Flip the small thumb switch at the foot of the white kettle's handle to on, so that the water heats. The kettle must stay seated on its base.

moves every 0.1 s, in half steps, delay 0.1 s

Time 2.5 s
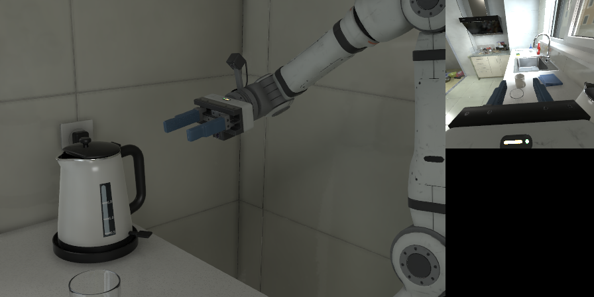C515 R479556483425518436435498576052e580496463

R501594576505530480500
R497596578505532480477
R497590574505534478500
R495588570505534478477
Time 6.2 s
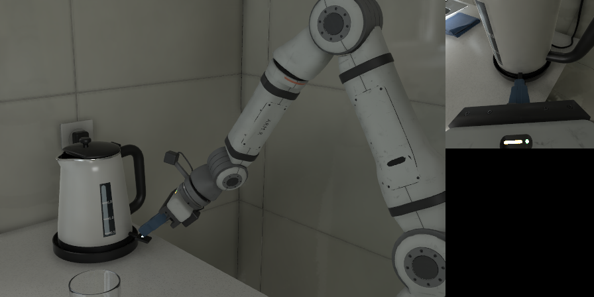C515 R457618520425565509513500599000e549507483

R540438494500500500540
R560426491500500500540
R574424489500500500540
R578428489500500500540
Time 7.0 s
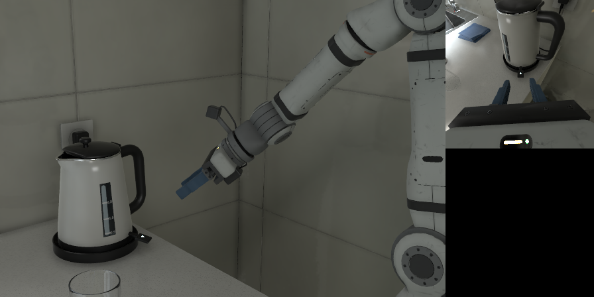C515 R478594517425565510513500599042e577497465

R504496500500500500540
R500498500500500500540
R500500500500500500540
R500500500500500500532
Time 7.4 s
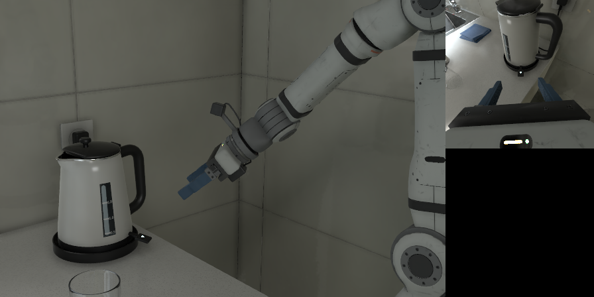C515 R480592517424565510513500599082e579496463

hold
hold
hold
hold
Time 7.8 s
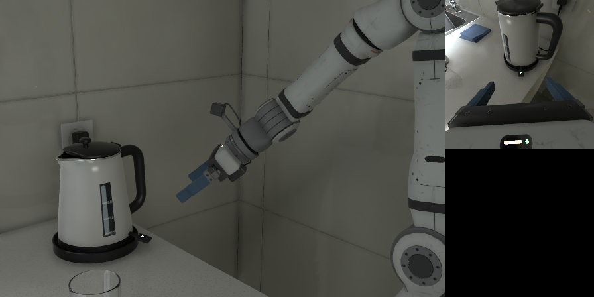C515 R480592517424565510513500599110e579496463

hold
hold
hold
hold
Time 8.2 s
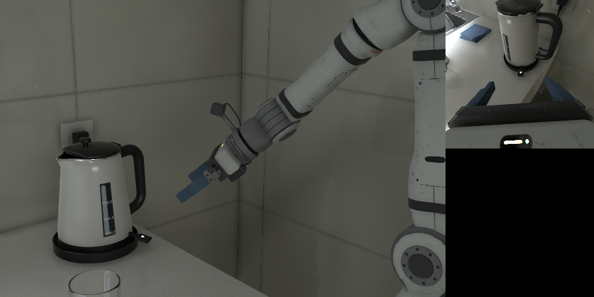C515 R480592517424565510513500599110e579496463

hold
hold
hold
hold
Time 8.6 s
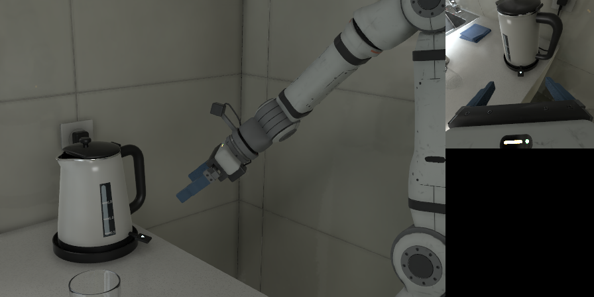C515 R480592517424565510513500599110e579496463

done
